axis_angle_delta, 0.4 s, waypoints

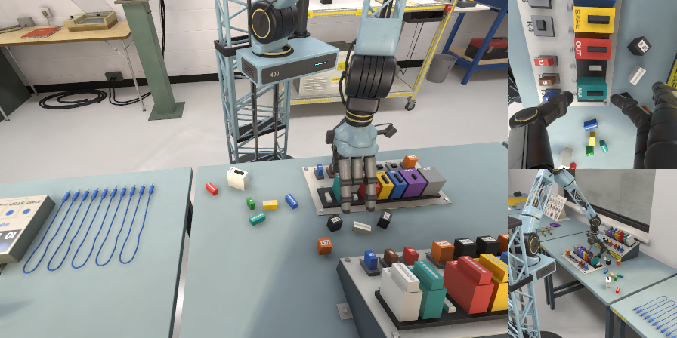R 620 -89 91, 4 -1 -100, 93 -37 4, 67, tips 0 -46 175, 30 108 170, 0 44 177, -30 109 169. Camera 964 -509 585, -67 30 -68, 44 90 -3

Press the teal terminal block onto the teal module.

position: -1.5 -10.7 2.5; rotation: 0.00 0.02 -1.00 28.0; gripper: 6.9; thumb: 0.0 -0.1 0.1; index: 0.0 1.6 -1.2; middle: 0.0 0.1 0.1; ring: 0.0 1.5 -1.1
